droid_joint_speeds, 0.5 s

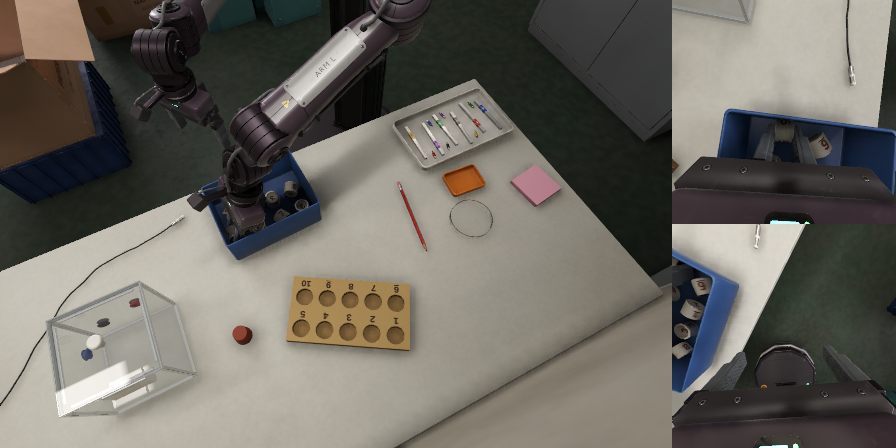R joints 26 -10 -18 78 -5 -106 25, 551 -38 95, 0 0 -100, 0 -100 0, 110. L joints 65 16 -78 40 -52 -13 73, 689 126 22, 33 -19 -93, -49 -87 0, 23. Torso joints 782. Camera 863 489 745, -36 -23 -90, -49 87 -3

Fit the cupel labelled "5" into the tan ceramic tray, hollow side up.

[0.00, 0.00, 0.00, 0.00, 0.00, 0.00, 0.00, 0.00, 0.08, 0.19, 0.10, 0.37, -0.22, -0.12, 0.17, 0.87, 0.000]
